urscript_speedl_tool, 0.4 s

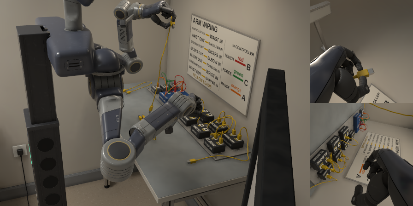R 205 585 1130, 78 53 34, -40 0 91, 23, tips 16 20 106, 16 73 108, 7 43 74, -10 40 66, -22 39 59. L 88 275 1336, 84 52 -13, -41 77 49, 4, tips 18 -32 107, 19 -58 109, 6 -45 63, -10 -43 56, -22 -41 51. Base. Camera 1637, 1 43 90, 100 -3 0

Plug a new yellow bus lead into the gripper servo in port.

speedl(in_tool([0.000, -0.001, -0.002, 0.00, 0.00, 0.00]), a=5) # right
rq_move(192) # right
set_thumb([0.000, 0.000, 0.000]) # right
set_index([0.000, 0.000, 0.000]) # right
set_middle([0.000, 0.000, 0.000]) # right
set_ring([0.000, 0.000, 0.000]) # right
set_little([0.000, 0.000, 0.000]) # right
speedl(in_tool([0.003, -0.001, -0.002, 0.00, 0.00, 0.00]), a=5) # left
rq_move(255) # left
set_thumb([0.000, 0.000, 0.000]) # left
set_index([0.000, 0.000, 0.000]) # left
set_middle([0.000, 0.000, 0.000]) # left
set_ring([0.000, 0.000, 0.000]) # left
set_little([0.000, 0.000, 0.000]) # left
set_base([0.023, 0.031, -0.102])
